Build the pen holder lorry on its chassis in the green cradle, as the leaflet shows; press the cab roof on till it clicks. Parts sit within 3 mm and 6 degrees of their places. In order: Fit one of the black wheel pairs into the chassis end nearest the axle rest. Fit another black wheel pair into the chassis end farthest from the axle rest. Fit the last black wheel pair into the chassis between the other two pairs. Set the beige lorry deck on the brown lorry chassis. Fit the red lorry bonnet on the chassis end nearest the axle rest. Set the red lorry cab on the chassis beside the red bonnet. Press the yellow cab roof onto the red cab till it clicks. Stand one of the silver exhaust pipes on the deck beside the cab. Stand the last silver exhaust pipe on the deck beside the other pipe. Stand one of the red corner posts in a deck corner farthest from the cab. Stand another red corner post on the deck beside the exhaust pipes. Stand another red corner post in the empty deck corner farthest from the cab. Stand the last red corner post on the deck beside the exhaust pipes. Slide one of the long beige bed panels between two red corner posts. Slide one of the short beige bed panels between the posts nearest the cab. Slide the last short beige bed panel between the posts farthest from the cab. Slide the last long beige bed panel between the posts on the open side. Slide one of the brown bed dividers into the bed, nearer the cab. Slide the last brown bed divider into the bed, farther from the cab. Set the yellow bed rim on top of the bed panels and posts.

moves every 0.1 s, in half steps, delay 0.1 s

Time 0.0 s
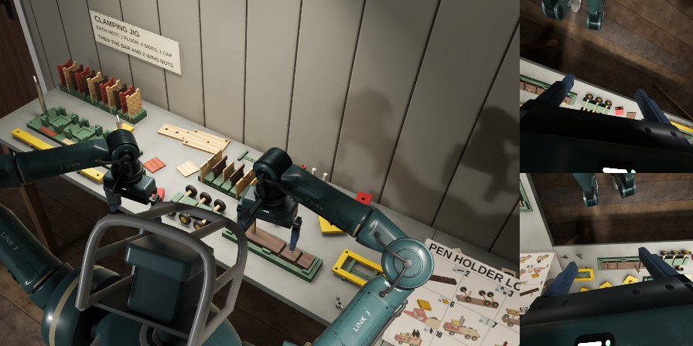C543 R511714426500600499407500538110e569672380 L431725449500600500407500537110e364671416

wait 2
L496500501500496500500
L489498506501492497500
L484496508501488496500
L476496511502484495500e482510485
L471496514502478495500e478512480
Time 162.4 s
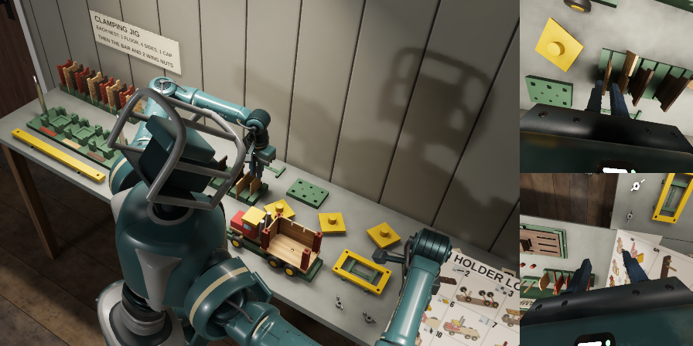C543 R588738397500600500519500598056e552709337 L505773538500600500416500554015e433710559

hold
L498500499
hold
L500500500
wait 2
L500514500
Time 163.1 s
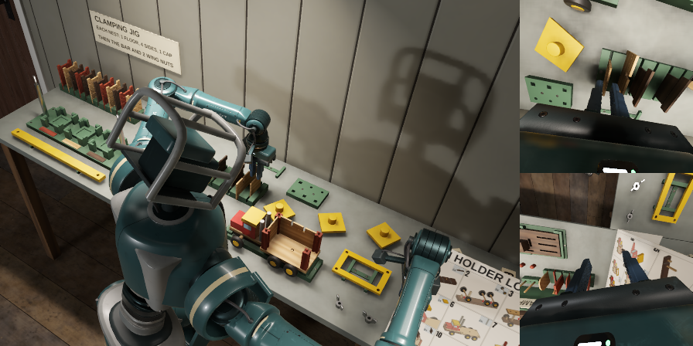C543 R588738397500600500519500598056e552709337 L505773538500600500416500554015e433709559

L500528500
L500534500
L500530500
L500518500
L500506500
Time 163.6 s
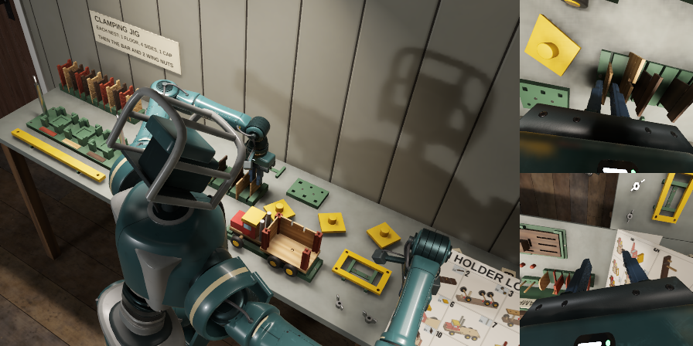C543 R588738397500600500519500598056e552709337 L505780538500600500416500554015e434712559

hold
L500500500500498500485
hold
hold
hold
L500496500
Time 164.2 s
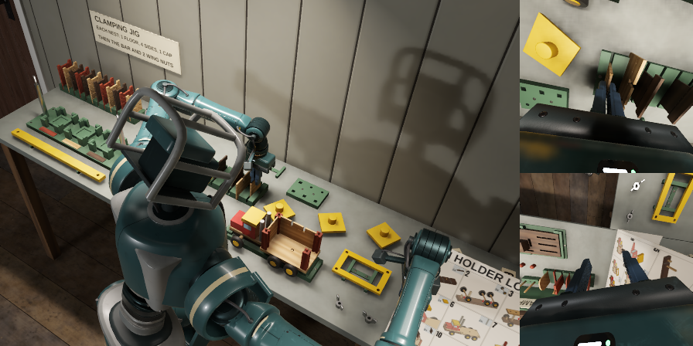C543 R588738397500600500519500598056e552709337 L505780538500600500415500553004e434712559

L500480500
L500460500
L501436496
L504420491
L510410480e513460492
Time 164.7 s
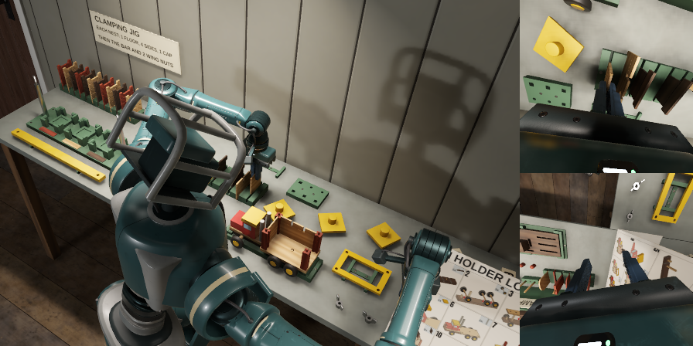C543 R588738397500600500519500598056e552709337 L506770538500600500415500553004e433708559

L516408467e525454489
L526414450
L537428435
L543448423
L546464415
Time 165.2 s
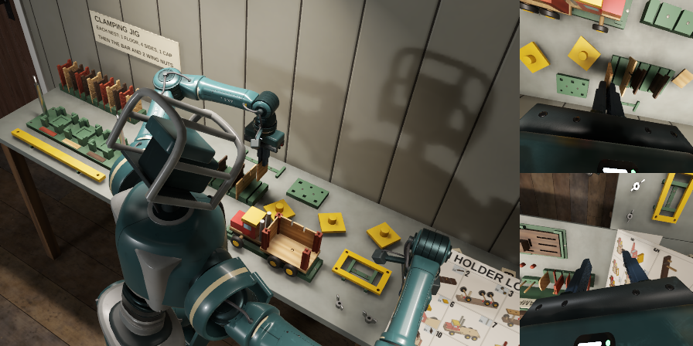C543 R588738397500600500519500598056e552709337 L512748525500600500415500553004e446697555

L548478409e575468467
L551488408e577470461
L551496408e579476455
L551500408
L551502408
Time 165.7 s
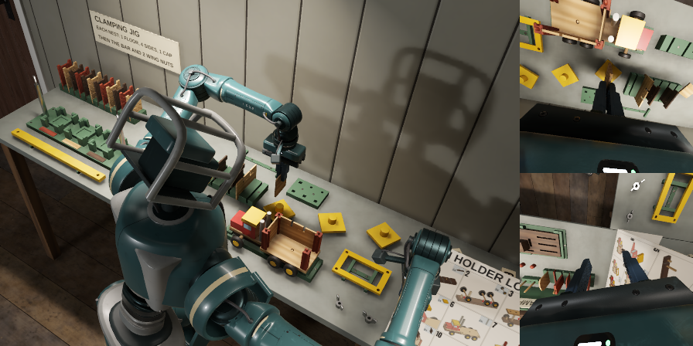C543 R588738397500600500519500598056e552709337 L526743500500600500415499553004e467690543

L549502407
L549502407
L551502408
L550506410e562496427
L546512415e555498426
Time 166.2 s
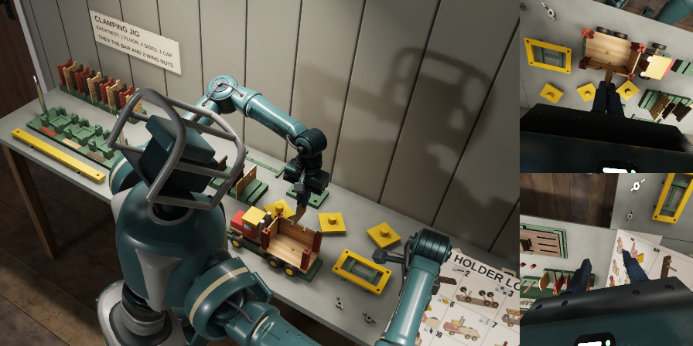C543 R588738397500600500519500598056e552709337 L539744475500600500415500553004e487689525

L531522443
L513530475
L503522495
hold
L500500500
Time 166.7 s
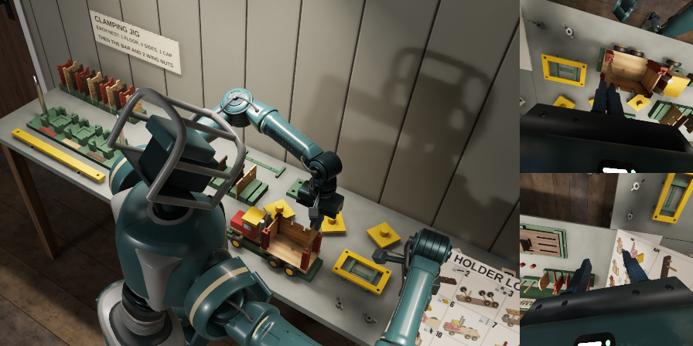C543 R588738397500600500519500598056e552709337 L545749465500600500415500553004e492691519

hold
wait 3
L502506501
L503512500502500501500
L503512500
L501510498
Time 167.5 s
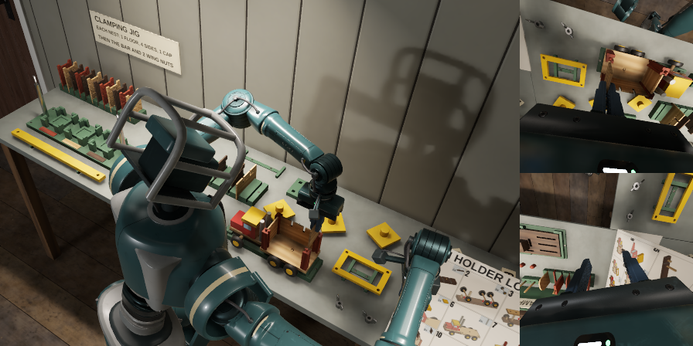C543 R588738397500600500519500598056e552709337 L545751465500600501415499553004e493691518

L500510500
L500510500
hold
hold
hold
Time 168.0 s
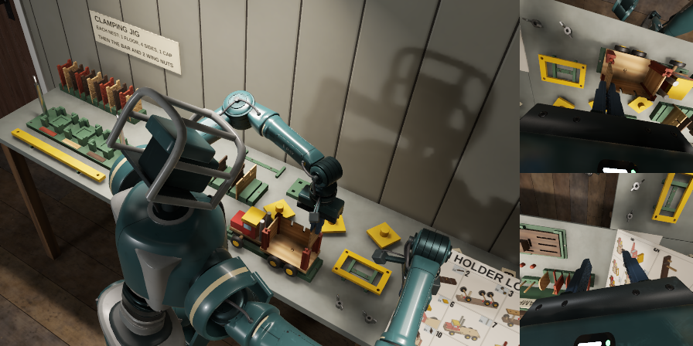C543 R588738397500600500519500598056e552709337 L545753465500600501415499553004e493692518

L500518500
L500536500
L500550500
L500554500
L500554500
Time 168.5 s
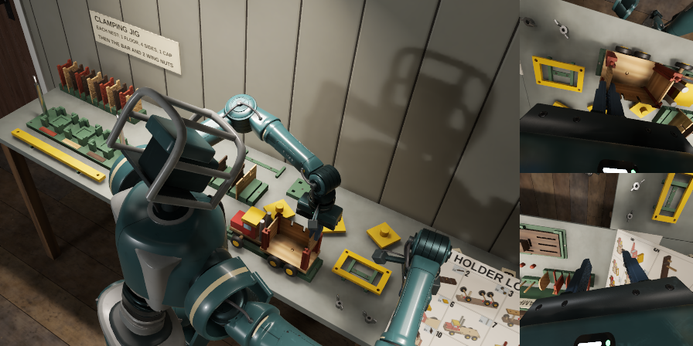C543 R588738397500600500519500598056e552709337 L545762465500600501415499553004e494697519

L500548500
L500534500
L500520500
L500508500
hold
